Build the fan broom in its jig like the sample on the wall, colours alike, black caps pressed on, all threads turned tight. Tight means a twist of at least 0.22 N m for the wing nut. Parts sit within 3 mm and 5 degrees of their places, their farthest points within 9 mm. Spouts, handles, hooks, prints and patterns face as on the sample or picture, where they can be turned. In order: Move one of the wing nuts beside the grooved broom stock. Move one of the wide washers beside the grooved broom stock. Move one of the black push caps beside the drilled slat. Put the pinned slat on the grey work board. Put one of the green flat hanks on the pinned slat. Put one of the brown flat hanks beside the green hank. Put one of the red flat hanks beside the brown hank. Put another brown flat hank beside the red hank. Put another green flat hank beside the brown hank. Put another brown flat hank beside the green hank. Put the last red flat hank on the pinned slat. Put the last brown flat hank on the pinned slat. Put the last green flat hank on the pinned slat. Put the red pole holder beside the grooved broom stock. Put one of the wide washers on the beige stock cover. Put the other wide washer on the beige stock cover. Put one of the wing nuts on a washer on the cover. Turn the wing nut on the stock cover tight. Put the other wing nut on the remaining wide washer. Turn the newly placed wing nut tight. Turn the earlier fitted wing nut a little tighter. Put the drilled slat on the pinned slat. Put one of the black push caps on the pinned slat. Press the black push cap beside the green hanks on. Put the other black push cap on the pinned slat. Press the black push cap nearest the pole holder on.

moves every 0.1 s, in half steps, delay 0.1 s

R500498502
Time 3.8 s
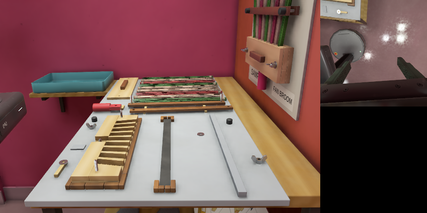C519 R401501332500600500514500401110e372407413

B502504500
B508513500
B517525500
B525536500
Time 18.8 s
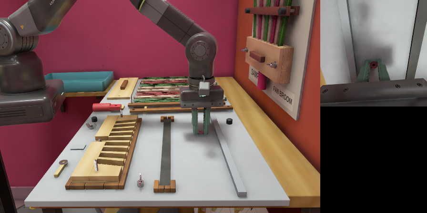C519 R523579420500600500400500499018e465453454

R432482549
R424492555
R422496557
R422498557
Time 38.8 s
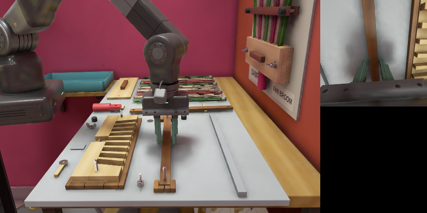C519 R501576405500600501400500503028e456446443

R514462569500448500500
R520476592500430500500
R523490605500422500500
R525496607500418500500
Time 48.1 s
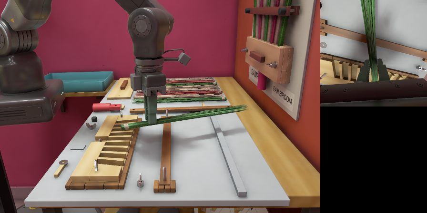C519 R489564400497600500520500402018e445436441

R465504394498550500500
R471508410500544500500
R475514428500534500500
R483520452498522500500
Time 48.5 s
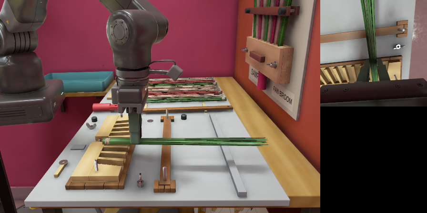C519 R482565379497600501485501401018e443441428

R490522475498512500500
R496512491
hold
hold
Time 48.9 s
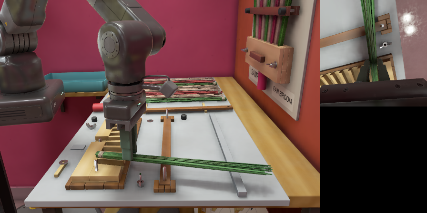C519 R480569374497600501477500403018e443444425

hold
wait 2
R499498504
R499498506
hold
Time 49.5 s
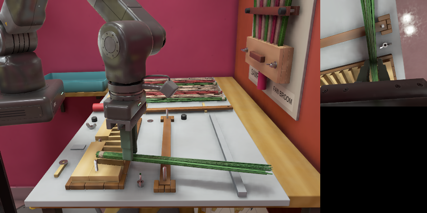C519 R481569374497600501477500403018e443444426

hold
hold
R496510501
R496520501
R496520501
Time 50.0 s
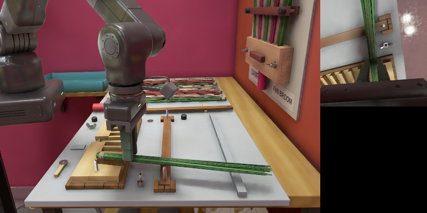C519 R480571374497600501477500403018e444445425

R498514501
R498512501
R498512501
hold
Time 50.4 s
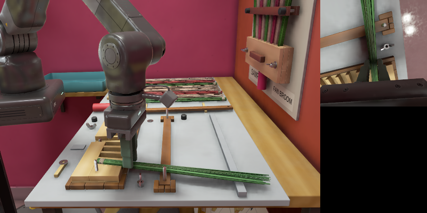C519 R480575374497600500477500403018e445447424

R498500501
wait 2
R500498502500502500510
hold
R498498501500500500500
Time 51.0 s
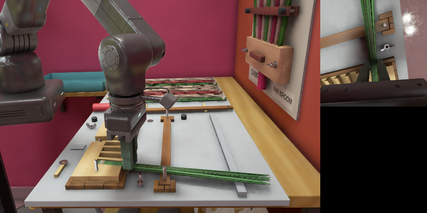C519 R480575374497600501476500403019e445447424

hold
R498498501
hold
R498494501
R498486501
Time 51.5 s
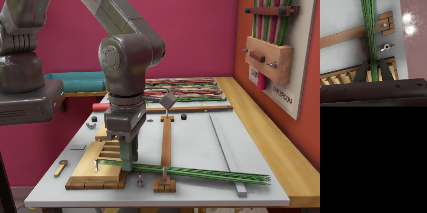C519 R480575374497600501477500403028e445447424

R500478518
R502474550500498500500
R503478585500496500500
R507486613500496498500
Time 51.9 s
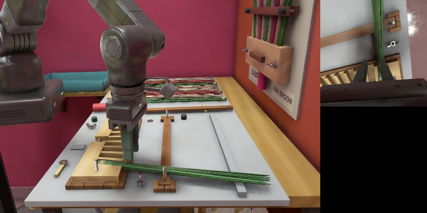C519 R481570384497600501478500402028e444441431

R507494628500496498500
R506498631500494500500
R507498630500494500500
R509498630500494498500
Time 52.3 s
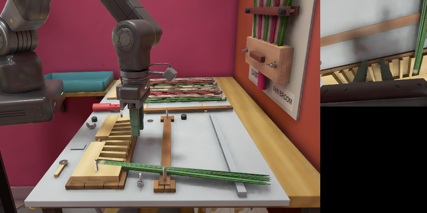C519 R483570411497600500482500402028e446434447

R507498630500494498500
R507498630
R507498630500496498500
R506498631500494498500
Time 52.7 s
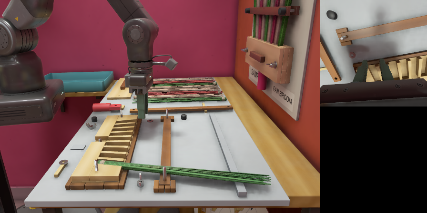C519 R485570439499600499485499401028e447431464

R506500631502494499500
R507498630502494499500
R509498630500494498500
R507498630
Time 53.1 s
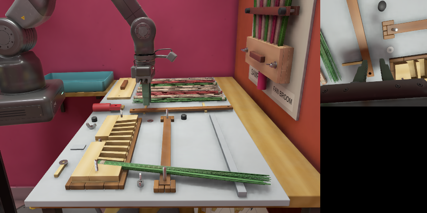C519 R487570467500600499490499401028e447429481

R507500630502496500500
R508500626502494500500
R509504614502494499500
R507510597
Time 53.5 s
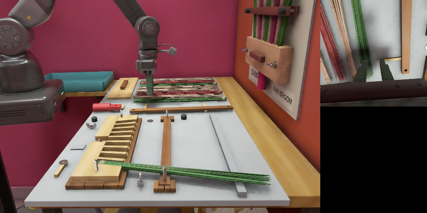C519 R489570493500600499493499400028e445430497

R504514573500498498500
R503518546500498500500
R500516523
R500508506
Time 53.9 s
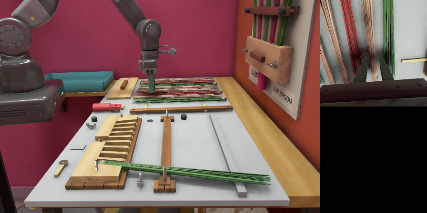C519 R490574504500600499494499400028e446433505

hold
hold
R498498500
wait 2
R499500498
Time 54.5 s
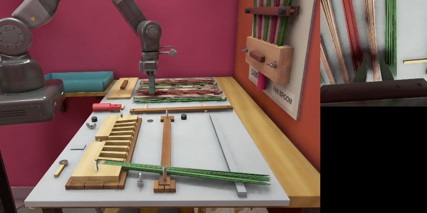C519 R490574504500600500495500400028e447433505

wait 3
R499506498
R499514498
R499518498
R498516500
